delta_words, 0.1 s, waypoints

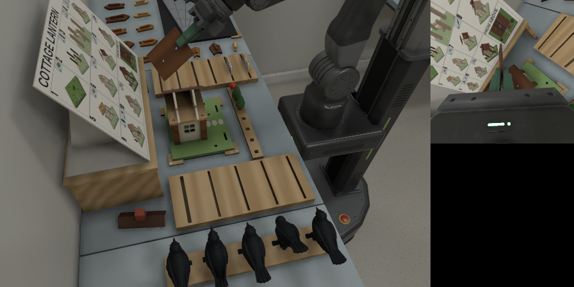R -96 507 765, -75 64 -18, 36 62 70, 4. Base. Camera 763, -1 77 63, 100 2 0

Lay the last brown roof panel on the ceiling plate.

R right 33 down 6 near 58 tipnear 1 ccw 12 tipleft 20 close 4 B500500500
